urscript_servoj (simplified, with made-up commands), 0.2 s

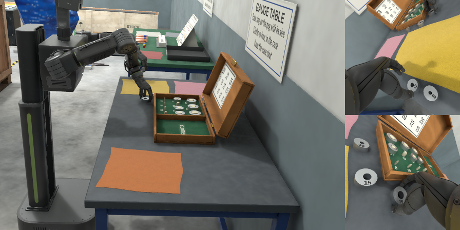R joints 115 -12 -124 93 -88 81 -36, 460 60 17, 0 0 -100, 71 -70 0, 49, tips 12 8 104, 20 70 105, 6 71 105, -8 33 56, -18 33 50. L joints 109 100 -107 103 108 -61 -36, 417 464 66, 0 0 -100, -82 57 0, 50, tips 13 -8 105, 20 -71 105, 5 -70 105, -8 -34 56, -18 -33 50. Torso joints 649. Base. Camera 471 -1783 703, 7 92 -39, 100 -5 7
right: servoj([2.0157, -0.2158, -2.1727, 1.6253, -1.5331, 1.4052, -0.6358])
right: rq_move(99)
right: set_thumb([0.012, 0.008, 0.104])
right: set_index([0.020, 0.070, 0.105])
right: set_middle([0.006, 0.071, 0.105])
right: set_ring([-0.008, 0.033, 0.056])
right: set_little([-0.018, 0.033, 0.050])
left: servoj([1.9108, 1.7399, -1.8726, 1.7958, 1.8880, -1.0723, -0.6313])
left: rq_move(96)
left: set_thumb([0.013, -0.008, 0.105])
left: set_index([0.020, -0.071, 0.105])
left: set_middle([0.005, -0.070, 0.105])
left: set_ring([-0.008, -0.034, 0.056])
left: set_little([-0.018, -0.033, 0.050])
set_torso([0.649])
set_base([0.000, 0.000, 0.0000])

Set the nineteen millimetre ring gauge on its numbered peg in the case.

right: servoj([2.0066, -0.2204, -2.1772, 1.6185, -1.5353, 1.4040, -0.6346])
right: rq_move(98)
right: set_thumb([0.013, 0.008, 0.104])
right: set_ring([-0.009, 0.034, 0.055])
left: set_middle([0.005, -0.071, 0.105])
left: set_little([-0.018, -0.033, 0.049])
